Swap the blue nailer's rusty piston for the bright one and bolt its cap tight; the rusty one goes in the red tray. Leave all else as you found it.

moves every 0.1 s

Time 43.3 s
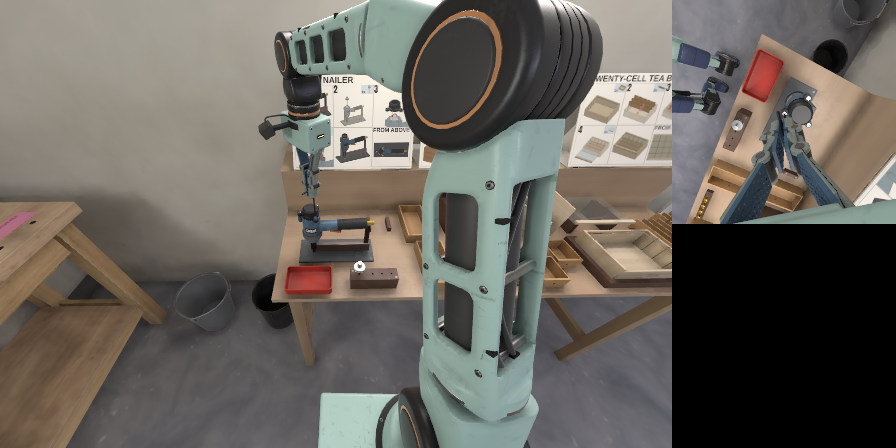C544 R481591373500600500432500573003e525512297

R499500503500561499500
R499500502501559499500
R500501502501555499500
R500502502500548500500
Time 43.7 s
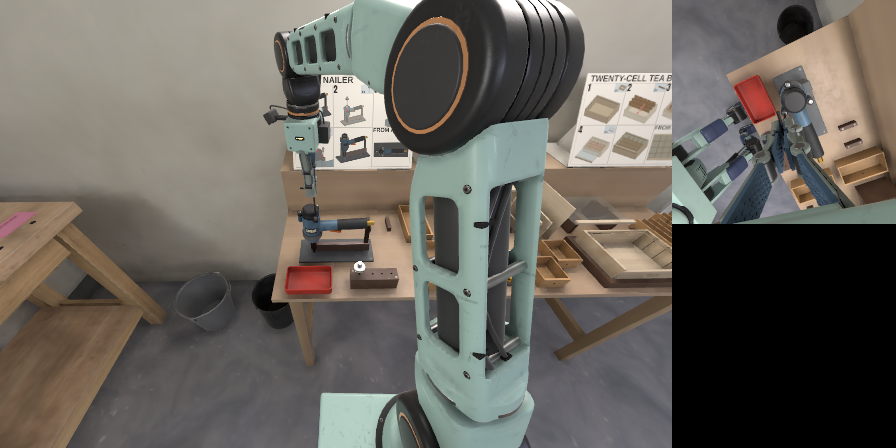C544 R481591374500600500522500597003e521512296

R500504501500529500500
R500506500500511500500
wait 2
R500501500
hold
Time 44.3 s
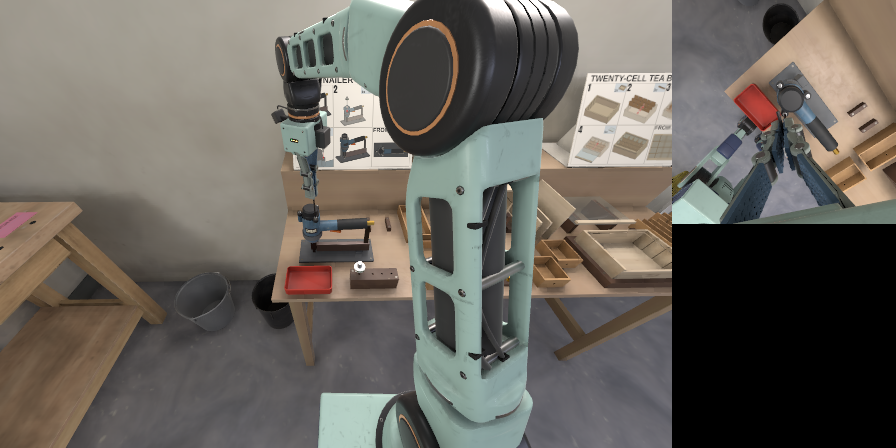C544 R481592375500600500539500592003e520512296

R500501500500496500500
R500501499500475500500
R500501498500453500500e509500503
R500501498499442500500
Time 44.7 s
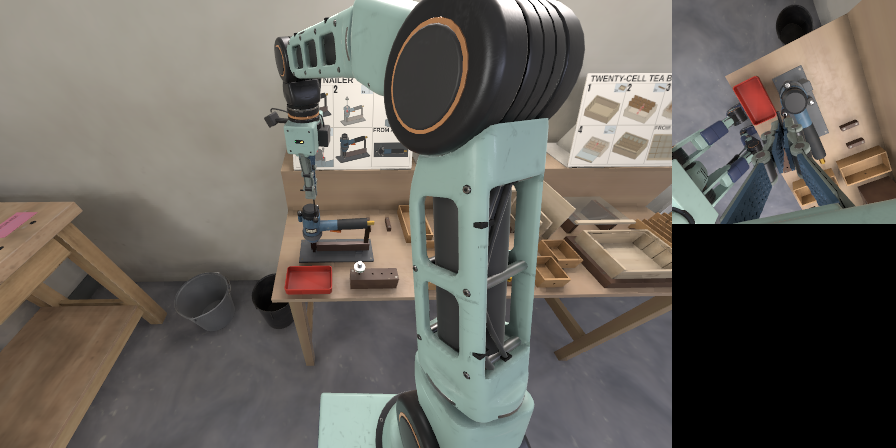C544 R481592374500600500505499600003e522512296

R501501498499440501500
R502501498499441501500
R502501498500440500500
R502501499500440500500
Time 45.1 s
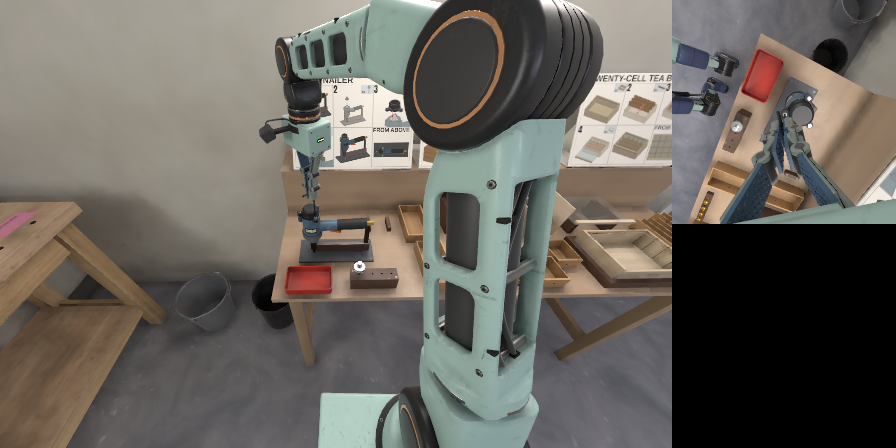C544 R481592373500600500425500566003e525512297

R502501500499440500500
R502501500499441500500
R502501500500440500500e511502506
R502501501500440500500
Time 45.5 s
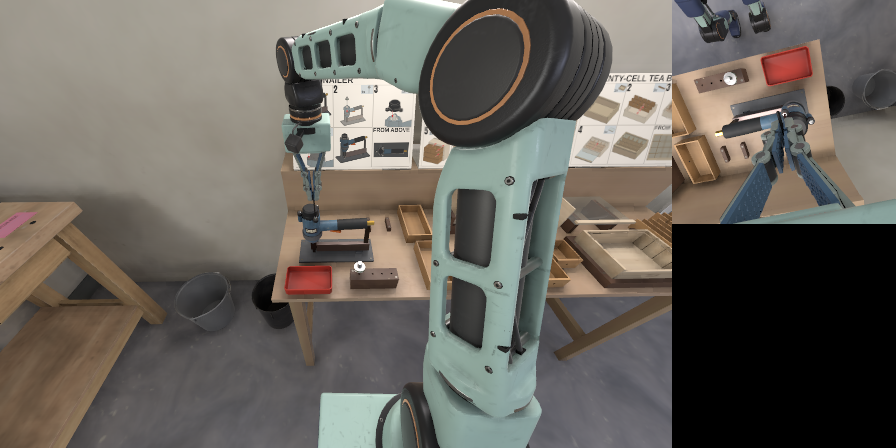C544 R482592373500600500401500483003e529513299

R502502502499440501500
R502502502499441501500
R501502502499440500500
R501502502500440500500
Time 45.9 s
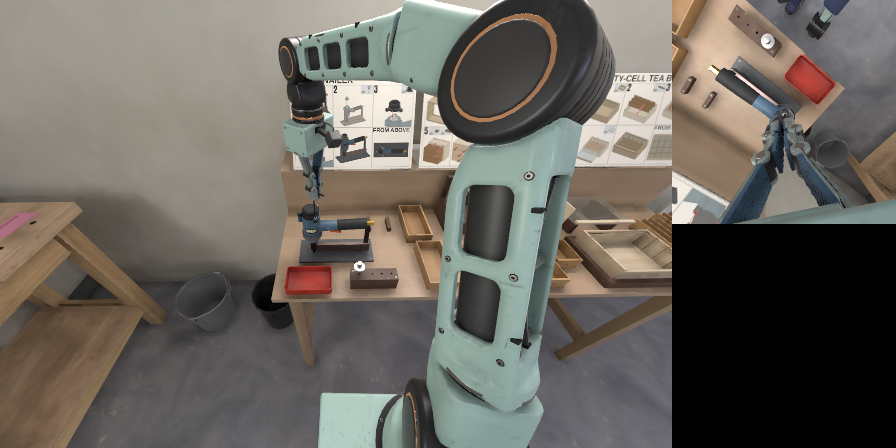C544 R483592373500600500452500412003e533514302

R500502503499440500500e513507511
R500502503499440501500
R500502503499440501500
R499502502499440501500
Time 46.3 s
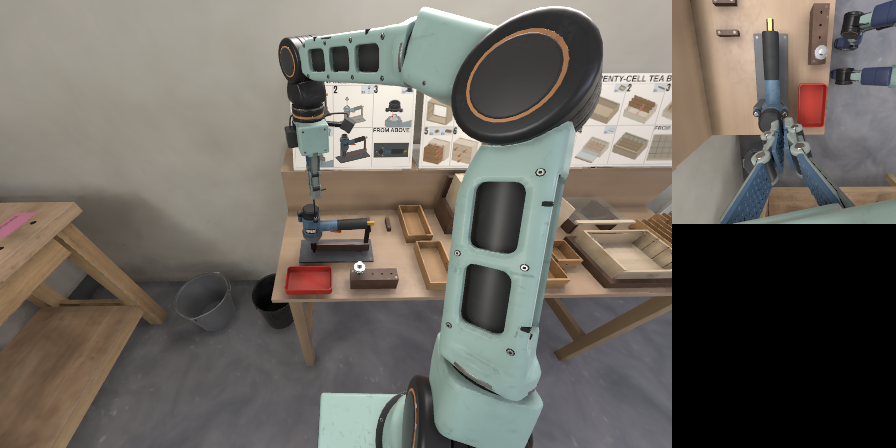C544 R484592375500600500538500408003e539517306

R498502502499441500500
R498502502499441500500e513513514
R498502501499441501500
R498502501499441501500
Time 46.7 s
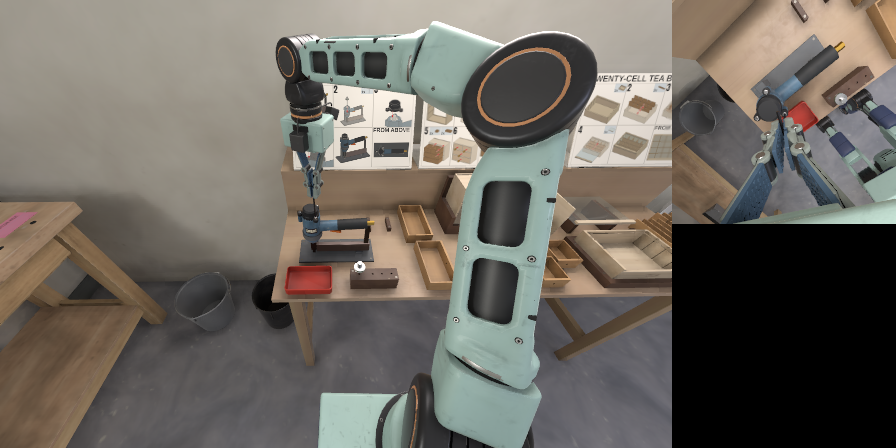C544 R483592375500600500596500471003e543522311

R498501500499445500500
R499498500499468500500
R501494500500497500500
R502494500500527500500
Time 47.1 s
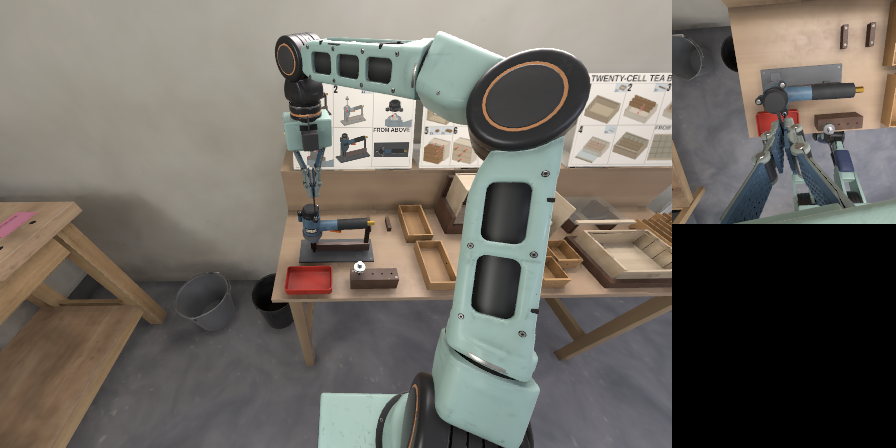C544 R482591375500600500598500518003e546524314

R502497499501549499500e492490490
R501500499501558499500
R502500499501560500500
R502500498500560500500
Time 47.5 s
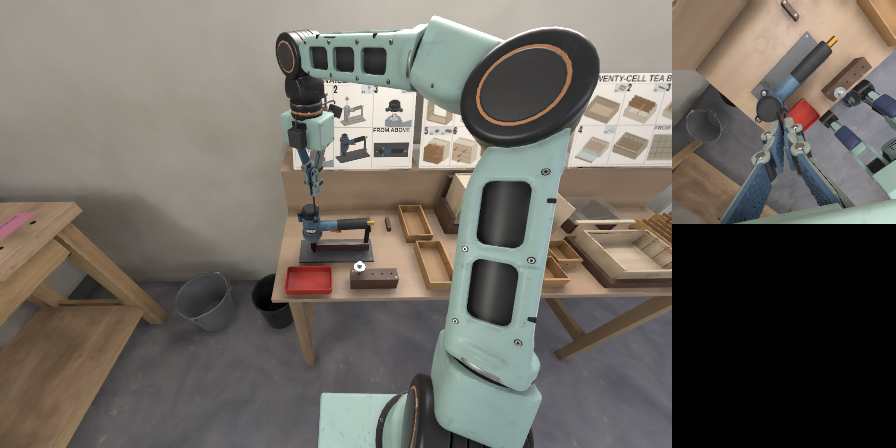C544 R483591375500600500581500442003e541520309

R502500498500560500500
R501500498501560500500
R500499498501559499500
R500499497500559499500e491495492
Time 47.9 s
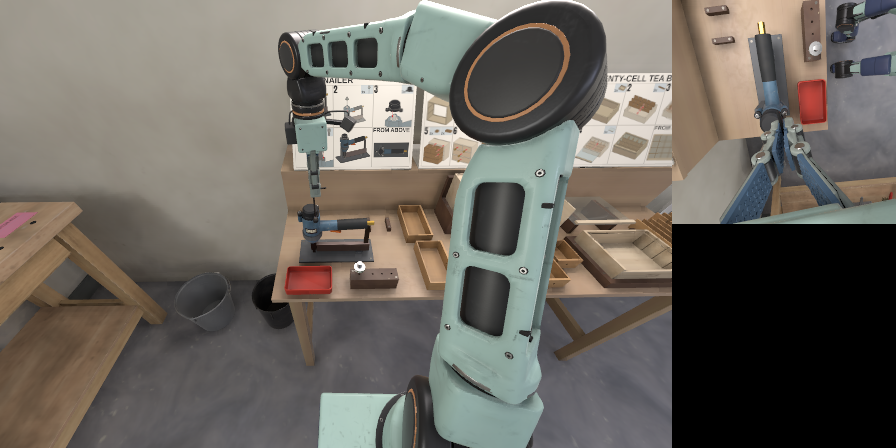C544 R484591374500600500506500400003e536516304

R499500498500560500500
R499500498501560500500
R498500498501560500500
R498500498500560500500
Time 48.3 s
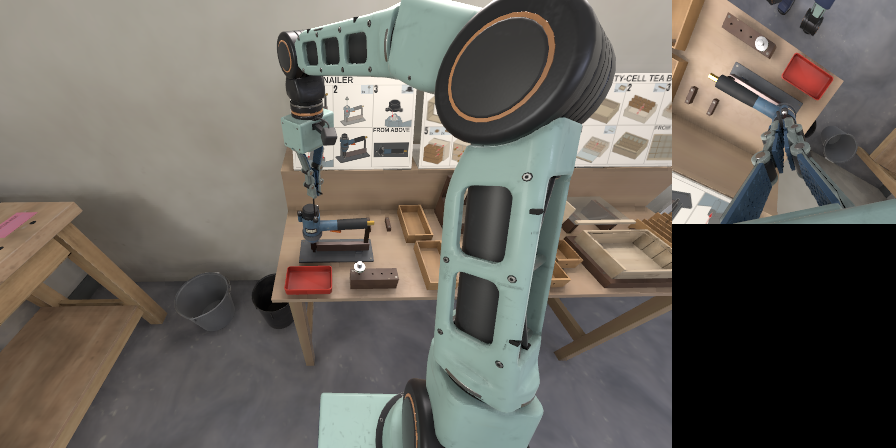C544 R483591373500600500425500433003e532513300

R499500499500559500500
R498500500500560499500
R497500500500560499500
R497500501501560500500
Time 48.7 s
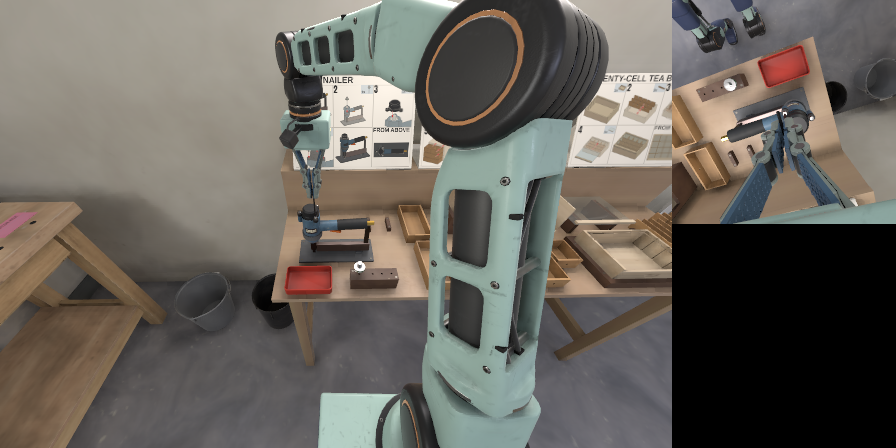C544 R482591373500600499401500516003e527513298

R498500501501560500500e495499497
R498500501501559500500
R499500502500559500500
R499499502500560500500
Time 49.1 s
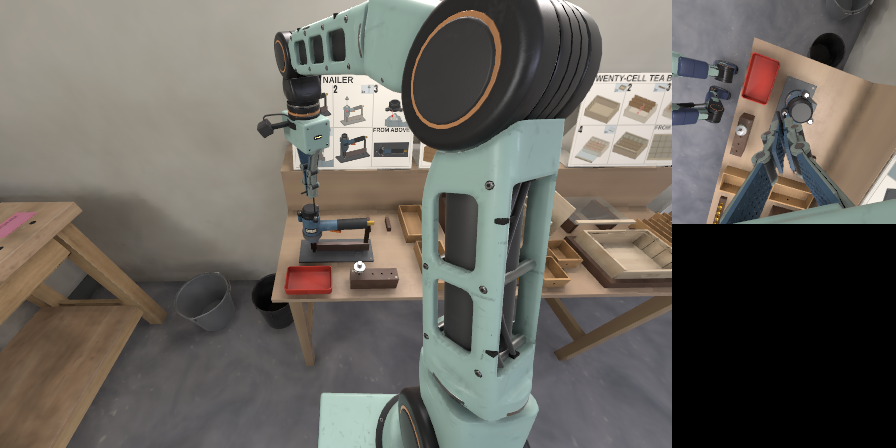C544 R481591373500600500451500587003e524512297

R499500503500559499500
R500501503500556499500
R500502502501549499500
R501504501501529500500
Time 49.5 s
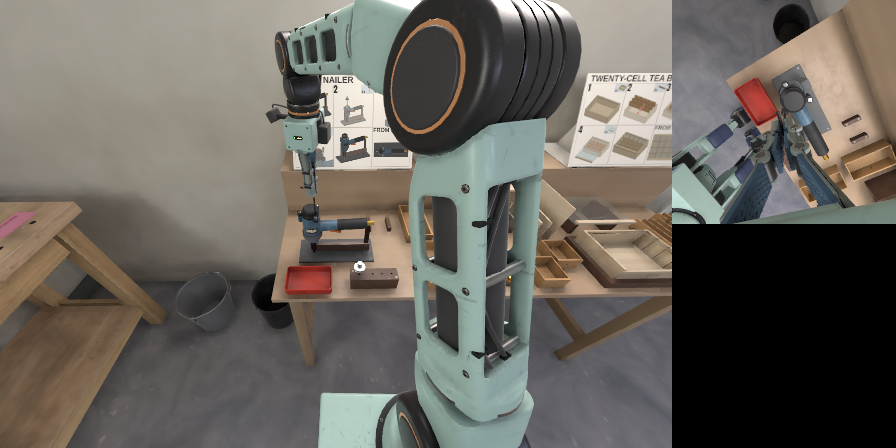C544 R481591375500600500530500595003e521512296

R500506500500511500500
hold
hold
hold
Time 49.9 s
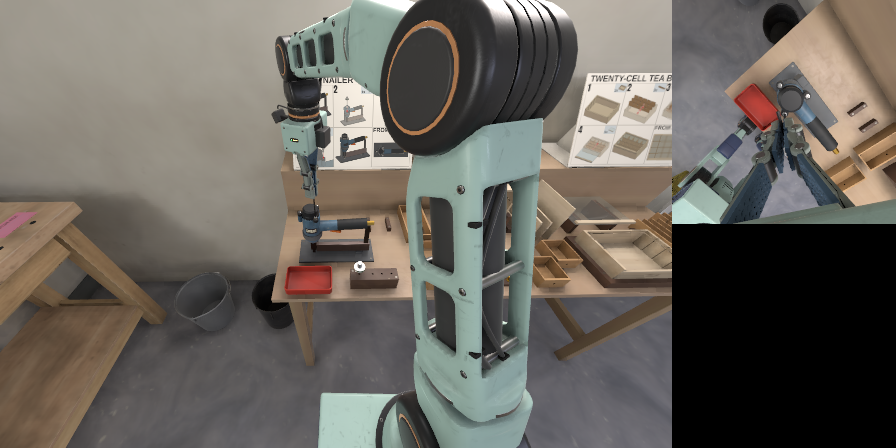C544 R481592375500600500539500592003e520512297

R500501499500477500500
R500501498500454500500
R500501498500444500500
R501501498499444501500e510501504
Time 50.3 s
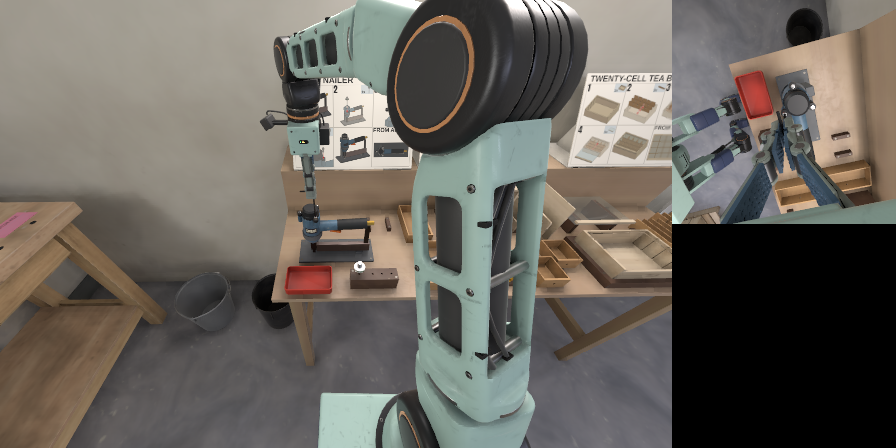C544 R481592374500600501485500599003e522512296

R501501498499445501500
R502501498499445500500
R502501499500444500500
R502501499499445500500
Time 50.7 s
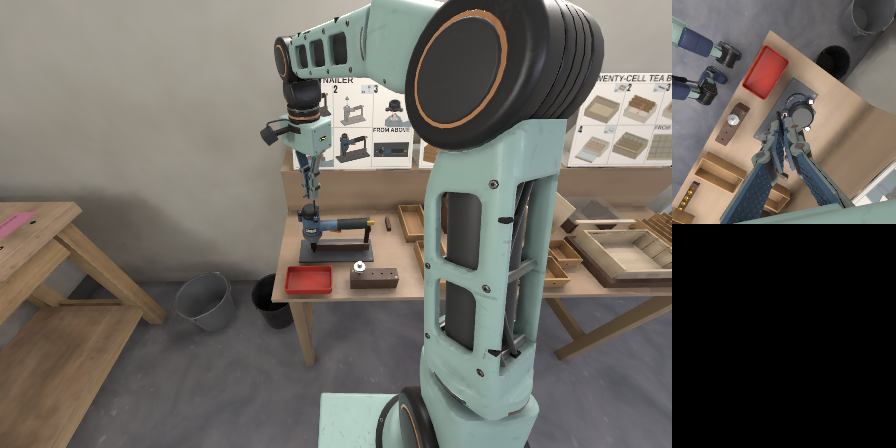C544 R482592373500600500417500556003e526512297

R502501500499445500500
R502501500499445500500e511502505
R502501500500445500500
R503502501499445501500
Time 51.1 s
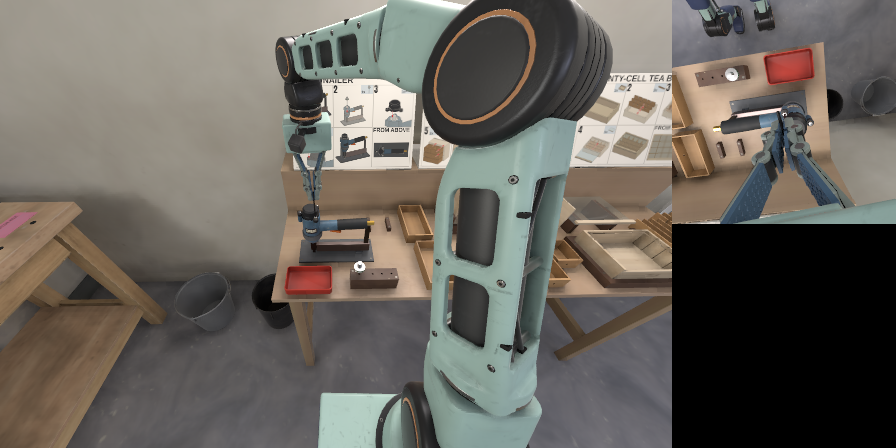C544 R483592373500600500403500477003e530513299

R502502502499445501500
R502502502499444500500
R501502502500444500500
R501502502500445500500e512506509
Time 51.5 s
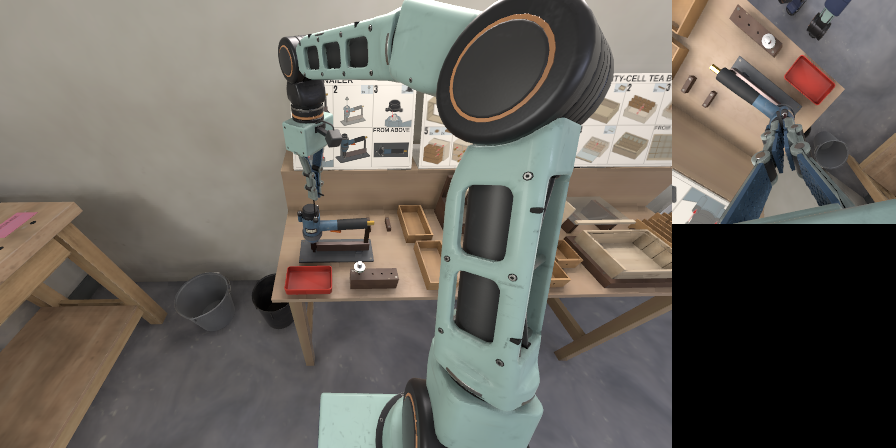C544 R483592373500600500452500412003e533514301

R500502502499445500500
R500502503499445500500
R500502502499444501500
R500502502499445501500
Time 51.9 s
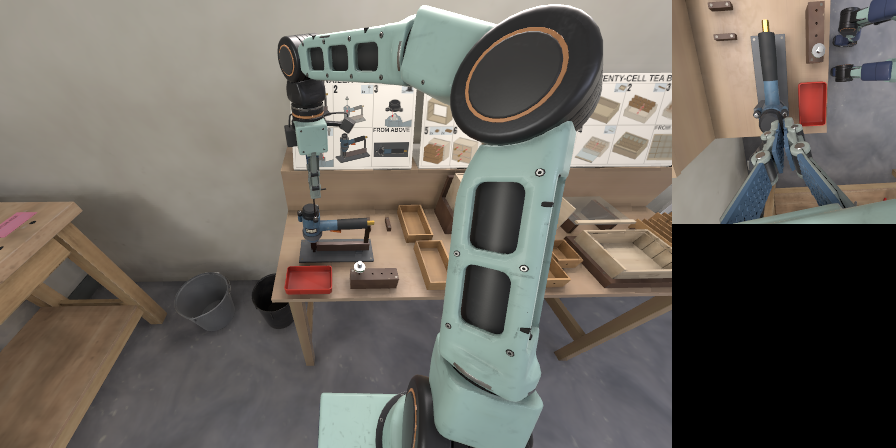C544 R484592374500600500532500405003e538517305

R499502502499445500500
R498502502499445500500e512511514
R498502501499445500500
R498502501499448501500
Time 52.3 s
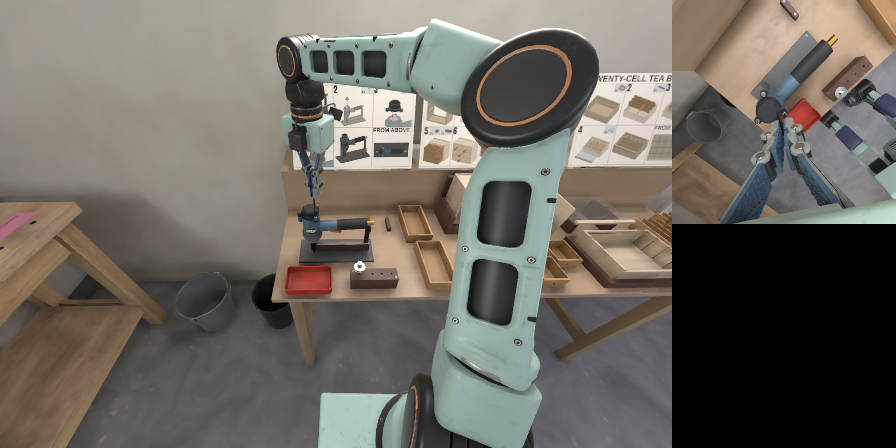C544 R483592375500600500592500460003e543521310

R499502501499468500500
R500502500499489500500
R500502500500498500500
hold
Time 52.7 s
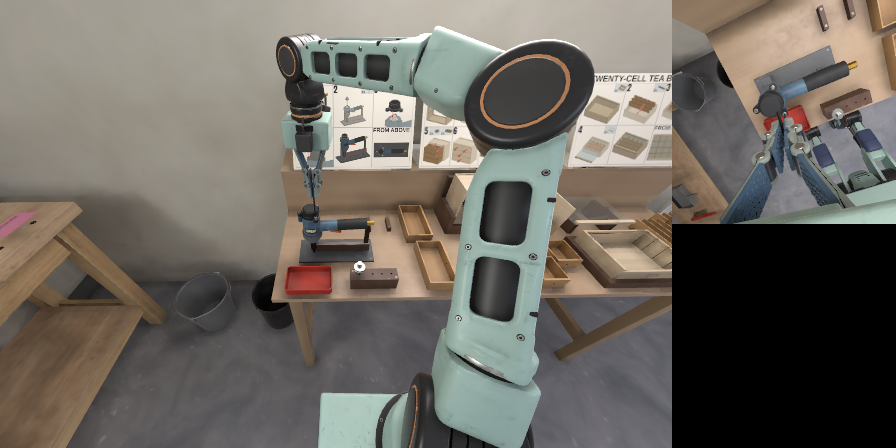C544 R482592375500600500599500488003e544523312

R500501500
R500498500
R500493500500504500500
R501487500500524500500
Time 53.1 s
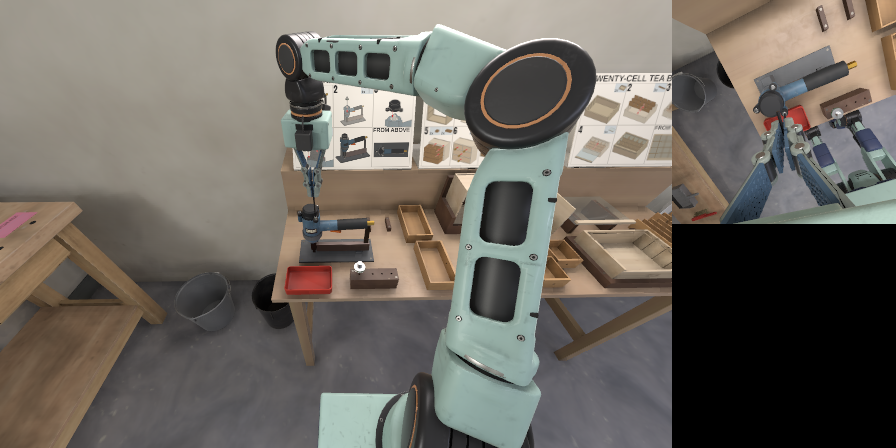C544 R483591375500600500599500487003e544522312

R502485499500545500500
R501490499500555500500e489491489
R500496499501556499500e490493491
R498500500501557499500
